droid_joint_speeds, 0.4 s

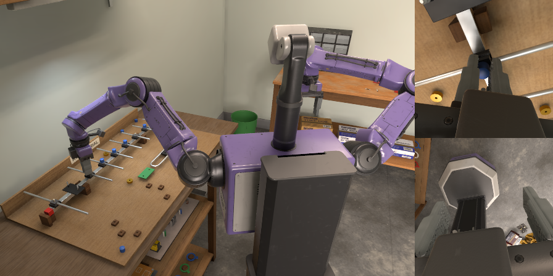R joints 151 51 60 117 -12 -115 95, 380 -188 300, 0 0 -100, 0 -100 0, 94. L joints 134 24 -50 79 44 -66 72, 394 652 92, 0 1 -100, 86 50 0, 16. Torso joints 645. Base. Camera -676 287 859, 85 -9 -52, -11 -99 -1

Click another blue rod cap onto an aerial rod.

[0.00, 0.00, 0.00, 0.00, 0.00, 0.00, 0.00, 0.00, 0.00, 0.01, 0.00, 0.00, 0.00, 0.00, 0.00, 0.72, 0.000, 0.000, 0.000, 0.000]
